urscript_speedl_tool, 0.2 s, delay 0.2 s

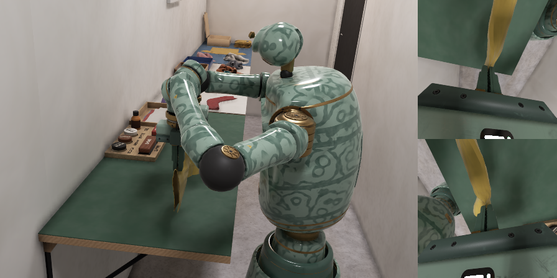R -37 482 1185, 0 100 0, -99 0 11, 2. L -55 481 1022, 1 100 1, 99 -1 -11, 3. Base. Camera 674, 2 36 93, 100 -6 0

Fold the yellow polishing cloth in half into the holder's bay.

speedl(in_tool([0.000, 0.000, 0.000, 0.00, 0.00, 0.00]), a=5) # right
rq_move(252) # right
speedl(in_tool([0.000, 0.000, 0.000, 0.00, 0.00, 0.00]), a=5) # left
rq_move(242) # left
set_base([0.000, -0.176, 0.00])
